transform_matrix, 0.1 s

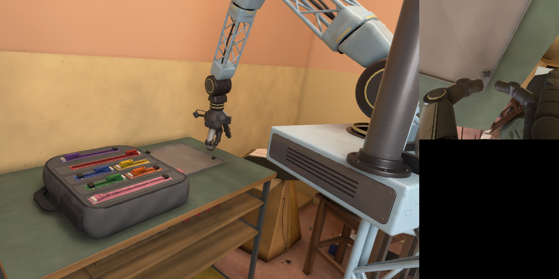R 719 75 781, 10 -10 -99, 69 -71 14, 21, tips 0 -23 158, 30 122 159, 0 21 160, -30 121 160. Base. Camera -307 629 1184, 85 -44 -30, -43 -90 9
matrix: 0.714 0.693 0.100 0.719 0.700 -0.708 -0.098 0.075 0.003 0.140 -0.990 0.781; gripper: 0.021; thumb: 0.000 -0.023 0.158; index: 0.030 0.122 0.159; middle: 0.000 0.021 0.160; ring: -0.030 0.121 0.160
base: 0.000 0.000 0.000

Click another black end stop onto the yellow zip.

matrix: 0.715 0.690 0.111 0.718 0.699 -0.708 -0.101 0.075 0.009 0.150 -0.989 0.764; index: 0.030 0.125 0.156; ring: -0.030 0.125 0.156
